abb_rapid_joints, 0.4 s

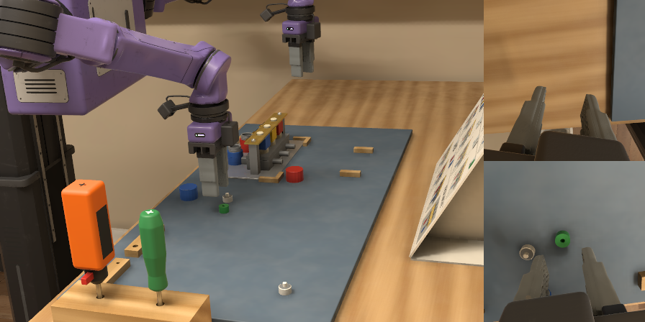R joints 118 59 49 129 -67 -80 90, 390 -216 64, 0 0 -100, -6 -100 0, 38. L joints 75 84 106 115 -54 -111 47, 429 384 128, 0 0 -100, -34 -94 1, 40. Torso joints 741. Base. Camera 807 -1419 558, -27 90 -34, 96 27 -7
T_ROB_R: MoveAbsJ [117.7,59.3,48.6,128.5,-66.6,-80.4,90.3], vmax, fine, tool0;
T_ROB_R: g_MoveTo 37.5;
T_ROB_L: MoveAbsJ [74.7,84.2,106.0,115.4,-54.5,-111.4,47.4], vmax, fine, tool0;
T_ROB_L: g_MoveTo 39.6;
Set_torso [740.9];
Set_base [0.0,0.0,0.0];

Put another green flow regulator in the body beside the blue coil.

T_ROB_R: MoveAbsJ [116.5,58.6,48.4,127.5,-67.9,-79.2,89.8], vmax, fine, tool0;
Set_base [-0.1,0.1,0.0];
